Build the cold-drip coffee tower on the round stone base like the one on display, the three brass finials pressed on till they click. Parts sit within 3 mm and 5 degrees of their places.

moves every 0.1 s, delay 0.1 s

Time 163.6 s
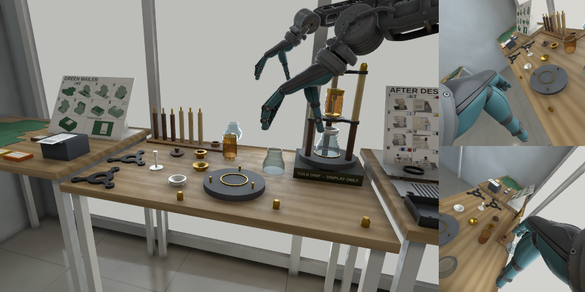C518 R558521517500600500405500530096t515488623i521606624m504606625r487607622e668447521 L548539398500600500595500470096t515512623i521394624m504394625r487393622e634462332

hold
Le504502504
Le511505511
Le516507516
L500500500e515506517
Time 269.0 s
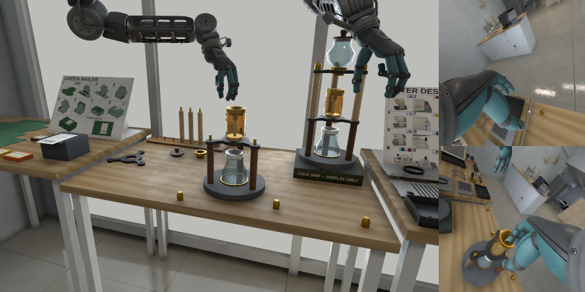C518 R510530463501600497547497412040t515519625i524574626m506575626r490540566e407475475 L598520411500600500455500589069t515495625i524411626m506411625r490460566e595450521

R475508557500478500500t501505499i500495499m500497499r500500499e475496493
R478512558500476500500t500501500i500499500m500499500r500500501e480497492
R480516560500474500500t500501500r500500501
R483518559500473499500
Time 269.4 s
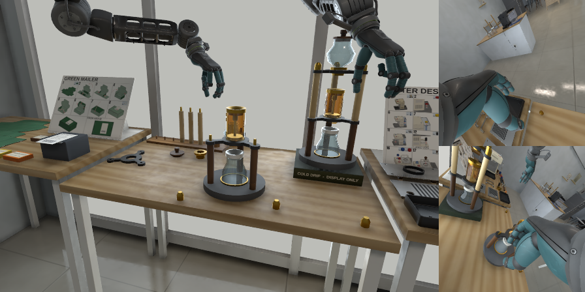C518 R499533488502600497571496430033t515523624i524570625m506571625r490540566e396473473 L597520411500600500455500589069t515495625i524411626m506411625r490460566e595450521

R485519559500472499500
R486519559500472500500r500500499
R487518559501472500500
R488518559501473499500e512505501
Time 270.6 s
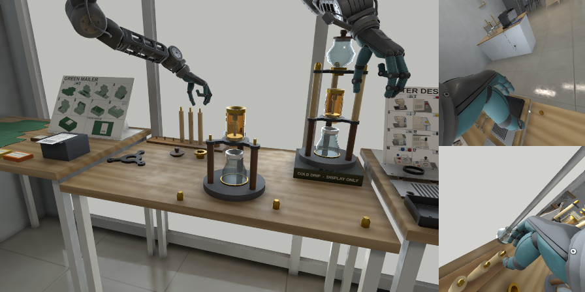C518 R484551552506600501598494520035t515522625i524571626m506571626r490540566e405474477 L598520411500600500455500589069t515495625i524411626m506411625r490460566e595450521

hold
hold
hold
R501512500
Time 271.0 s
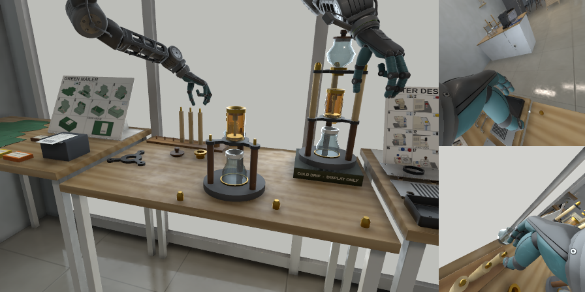C518 R484551552506600501597494521035t515522625i524571626m506571626r490540566e405474477 L597520411500600500455500589069t515495625i524411626m506411625r490460566e595450521

R502523500t500506500i500493500m500494500
R503528500
R502527500t500506500i500493500m500494500
R501521500t500505500i500493500m500494500e513499505
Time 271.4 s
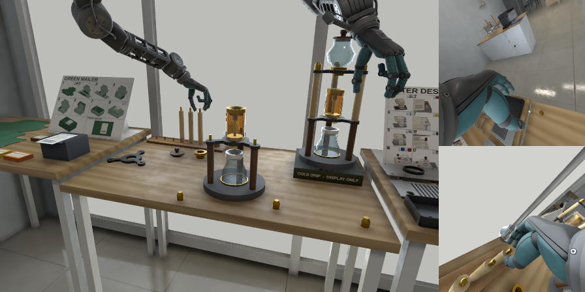C518 R485559552506600501598494521026t515526625i524566626m506567626r490540566e410475478 L598520411500600500455500589069t515495625i524411626m506411625r490460566e595450521

R501513500t500505500i500493500m500494500e507497506
R500506501t500505500i500493500m500494500
Rt500502499i500497499m500499499
Rt501510497i499495498m500496498r500500499
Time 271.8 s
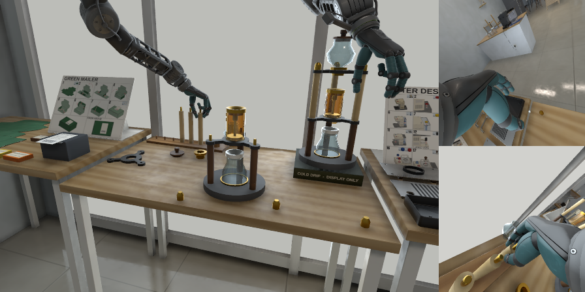C518 R486565552506600501598494521016t515529625i524559626m506561626r490540566e414474480 L597520411500600500455500589069t515495625i524411626m506411625r490460566e595450521

Rt502518494i498493496m500493496r500500497
Rt502522493i498490496m500491496
R500498500t502520493r500500497
R500493500i498489497m499490496r500500497e492497503
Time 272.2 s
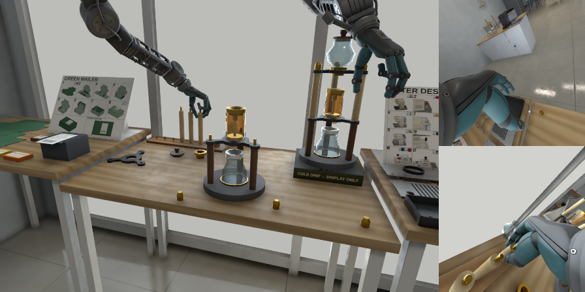C518 R485566552506600501598494521014t515531624i524559625m506561625r490540563e414474480 L597520411500600500455500589069t515495625i524411626m506411625r490460566e595450521

R500488500e486494505
R500485498500501500500r500500497e484494504
R501483495500503500500
R504480486500508500500i497490496r500501497
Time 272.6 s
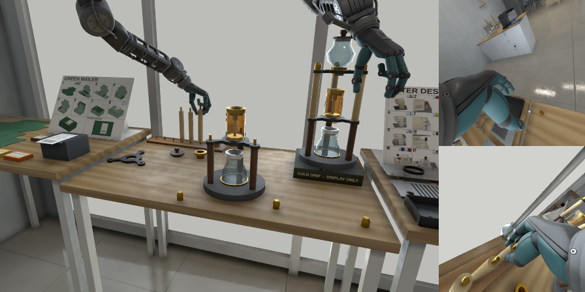C518 R485561552506600501598494521013t515532624i525558626m505561625r490540560e410472481 L597520411500600500455500589069t515495625i524411626m506411625r490460566e595450521

R507476476500513500500
R510472463500519500500
R513468456499523500500r500501499
R516468451499526500500e483494499
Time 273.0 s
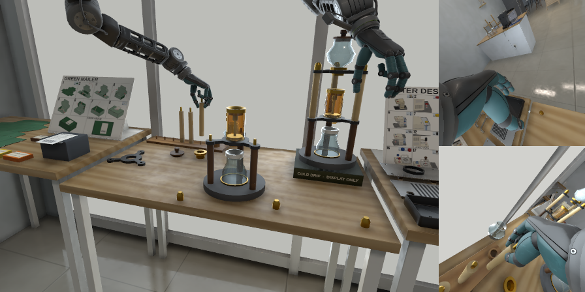C518 R488551542506600501600494503013t515532624i524558626m505561625r490541557e401470481 L597520411500600500455500589069t515495625i524411626m506411625r490460566e595450521

R518468450499528500500e490496499
R520469448499528500500r500501499e496498500
R521471449500527500500e501497504
R523473448500527500500e506497508
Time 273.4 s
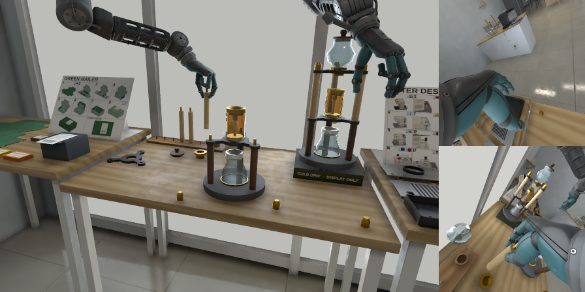C518 R495537520505600498593494464013t515532624i524558626m505561625r490542556e395468481 L597520411500600500455500589069t515495625i524411626m506411625r490460566e595450521

R526475448499526500500
R528478448499523500500
R530480448499519500500
R531483448499511500500
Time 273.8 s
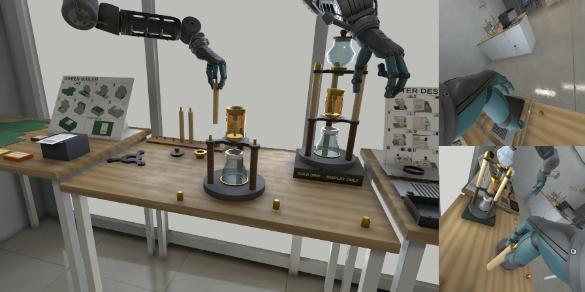C518 R506527498504600497574495433013t515532624i524558626m505561625r490543556e400467485 L597520411500600500455500589069t515495625i524411626m506411625r490460566e595450521

R532486450
R530490454e522517484
R527493461e524525470
R521497471e520523468
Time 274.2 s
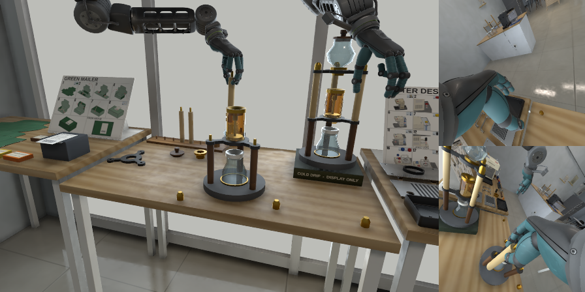C518 R518521477504600496567495426013t515532624i524558626m505561625r490543556e409471483 L597520411500600500455500589069t515495625i524411626m506411625r490460566e595450521

R514499482t501519494i498489496e515516475
R507500492e508508486
hold
hold
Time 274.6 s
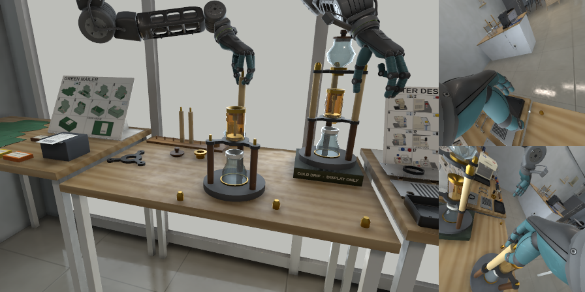C518 R525520467504600495567494426013t515532624i525558626m505561625r490543556e416478472 L597520411500600500455500589069t515495625i524411626m506411625r490460566e595450521

hold
R499503501500500499500e499502495
R499505502e500504491
R500506501e501505489
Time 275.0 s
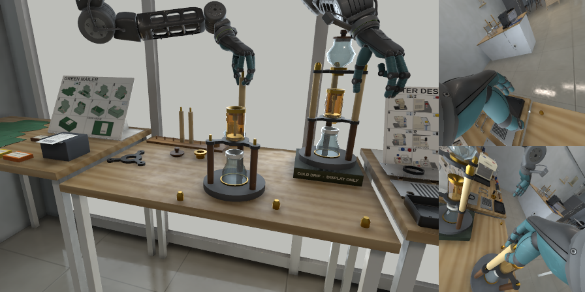C518 R525521468504600495567494426013t515532624i525558626m505561625r490543556e416479472 L598520411500600500455500589069t515495625i524411626m506411625r490460566e595450521

R500505501e502505490
R500503500
hold
hold
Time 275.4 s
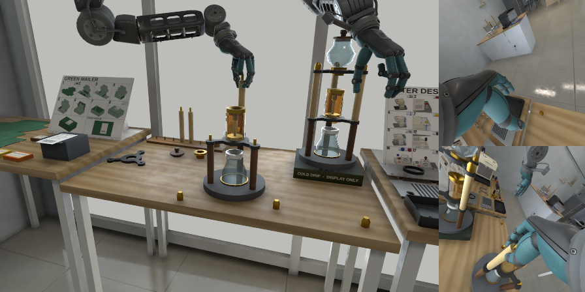C518 R525523468505600495567494426013t515532624i525558626m505561625r490543556e417480468 L597520411500600500455500589069t515495625i524411626m506411625r490460566e595450521

hold
R500500500
R501501500
R501503500
R500504500
R500504500
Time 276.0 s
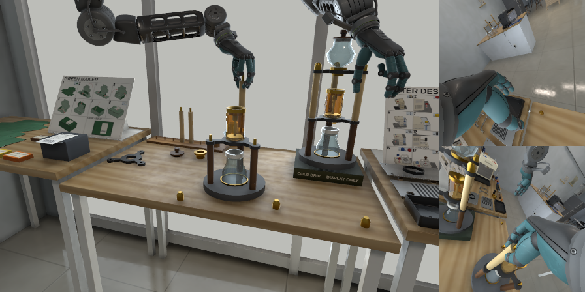C518 R525523468505600495567494426013t515532624i525558626m505561625r490543556e417480468 L597520411500600500455500589069t515495625i524411626m506411625r490460566e595450521

R500503500
hold
hold
R500503499499500500500
